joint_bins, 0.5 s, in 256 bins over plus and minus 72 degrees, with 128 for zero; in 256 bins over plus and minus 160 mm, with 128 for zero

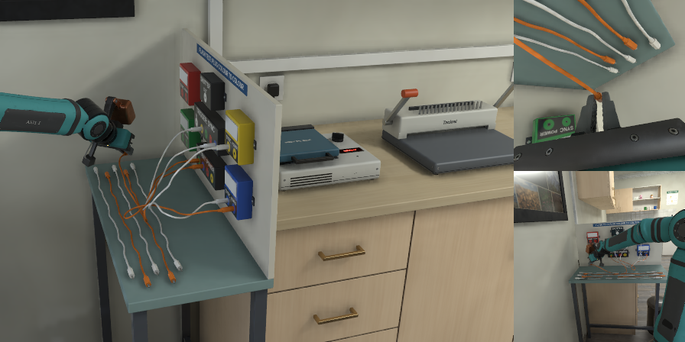R joints -8 -12 121 22 23 -28, 669 122 100, 72 26 -64, -34 94 0, 10. Base. Camera -421 -1255 797, 71 58 -40, 65 -76 3

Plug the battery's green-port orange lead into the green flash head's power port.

120 129 121 54 138 223 1 128 128 128
